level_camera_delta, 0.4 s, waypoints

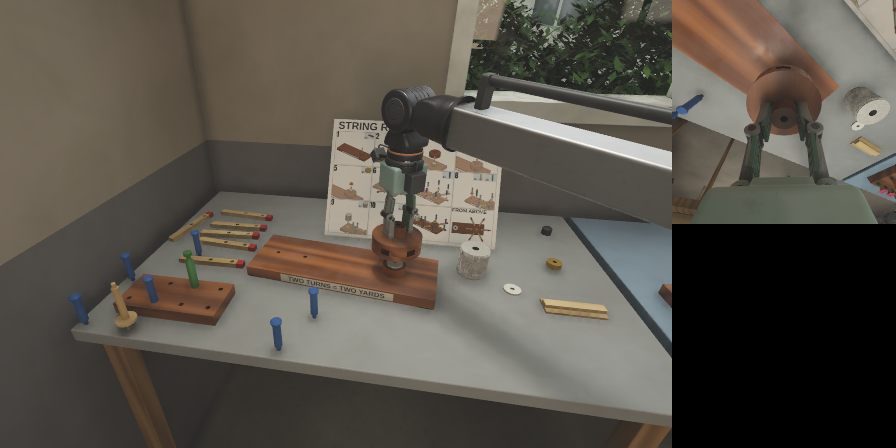R 123 360 629, 0 100 0, 90 0 44, 31. Base. Camera 494, 0 49 87, 100 0 0

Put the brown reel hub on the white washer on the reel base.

R500534500500500500490
